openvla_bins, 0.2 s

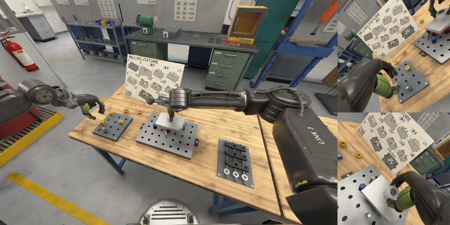R 14 19 601, -5 70 71, 4 -71 70, 33, tips 15 23 124, 24 72 125, 6 70 125, -10 42 56, -22 42 51. L -342 9 556, 0 70 72, -40 66 -64, 27, tips 15 -26 124, 24 -68 125, 6 -68 125, -10 -41 66, -22 -39 60. Base. Head -1 46. Camera 570, 0 -69 -72

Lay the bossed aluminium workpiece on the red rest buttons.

128 130 131 128 128 128 49 128 128 128 128 128 128 128 128 128 128 128 128 128 128 128 128 128 128 128 128 128 73 128 128 128 128 128 128 128 128 128 128 128 128 128 128 128 128 128 128 128 128
